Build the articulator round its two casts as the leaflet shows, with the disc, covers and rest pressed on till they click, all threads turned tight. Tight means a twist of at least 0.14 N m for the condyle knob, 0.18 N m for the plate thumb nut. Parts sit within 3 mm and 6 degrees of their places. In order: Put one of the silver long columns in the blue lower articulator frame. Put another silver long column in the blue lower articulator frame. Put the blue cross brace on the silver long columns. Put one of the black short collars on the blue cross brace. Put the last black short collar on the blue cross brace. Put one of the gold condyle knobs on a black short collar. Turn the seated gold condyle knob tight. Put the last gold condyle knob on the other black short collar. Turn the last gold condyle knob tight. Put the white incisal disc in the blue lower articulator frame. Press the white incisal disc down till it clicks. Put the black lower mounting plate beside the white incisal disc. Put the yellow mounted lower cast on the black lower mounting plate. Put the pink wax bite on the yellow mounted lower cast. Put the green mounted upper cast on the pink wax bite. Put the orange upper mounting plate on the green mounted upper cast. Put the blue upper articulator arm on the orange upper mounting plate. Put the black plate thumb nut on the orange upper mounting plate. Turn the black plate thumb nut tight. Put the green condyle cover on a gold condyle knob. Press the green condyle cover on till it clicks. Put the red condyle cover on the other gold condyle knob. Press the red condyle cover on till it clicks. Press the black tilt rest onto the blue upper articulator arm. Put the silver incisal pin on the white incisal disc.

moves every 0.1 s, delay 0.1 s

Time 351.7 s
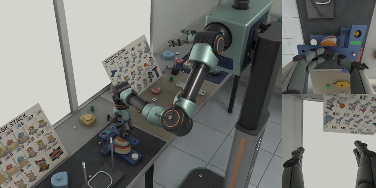C536 R553723689420525554447512416126t500425646i512574647m488574647e668725618 L477769538500600499423501564019t500518645i512481646m488483646e532705480

Lt500502500i500498500m500498500
Lt500502500i500497500m500497500
L501499500t500503500i500497500m500497500
Lt500506500i500495500m500495500
Lt500505500i500497500
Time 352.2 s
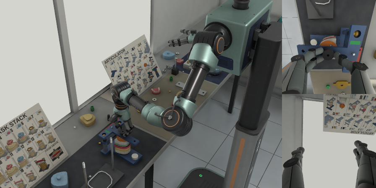C536 R553723689420525554447512416126t500425646i512574647m488574647e668725618 L477769538500600500423500564029t500523645i512476646m488478646e531705481

hold
hold
L501499500500498500500
L501498500500492500500
L501497500500483500500
L501497499500467501500
